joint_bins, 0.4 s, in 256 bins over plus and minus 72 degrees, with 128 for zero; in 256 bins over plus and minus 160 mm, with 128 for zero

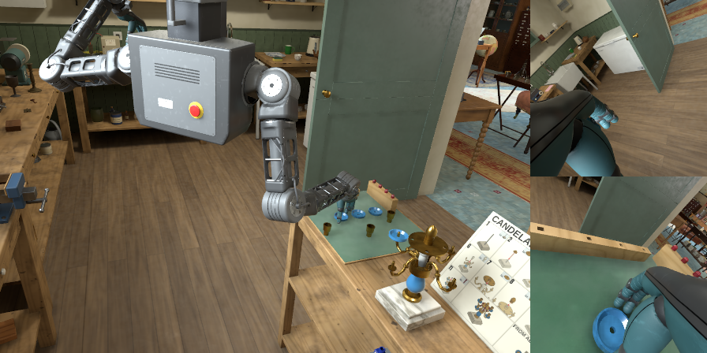R joints -23 13 20 103 32 -51 -22, 384 -419 26, 0 0 -100, 100 2 0, 66, tips 15 6 125, 24 87 125, 6 88 125, -10 40 66. L joints -35 69 84 124 90 -102 13, 325 501 572, 0 0 -100, -100 0 0, 96, tips 15 12 123, 21 -106 124, 4 -106 125, -13 -107 122. Torso joints 564. Base. Camera -964 -666 861, 81 36 -46, 43 -90 6

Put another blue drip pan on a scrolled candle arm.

128 128 128 128 129 128 127 152 128 130 128 128 122 128 128 123 128 128 128 128 128 128 128 128 128 128 128 255 128 128 128 128 128 128 128 128 128 128 128 128 128 128 128 128
